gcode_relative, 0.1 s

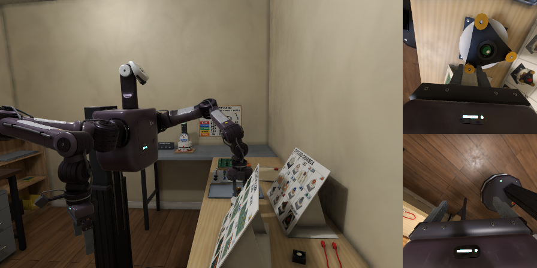R 162 -465 145, 0 0 -100, -84 55 0, 110. L 546 60 105, 0 0 -100, 95 30 0, 31. Base. Camera 682 -984 545, -28 95 -15, 96 28 -3

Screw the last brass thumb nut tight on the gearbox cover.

T2 G91 G1 X0.7 Y-0.3 Z0.0 A0.0 B0.0 C11.4 S31.0
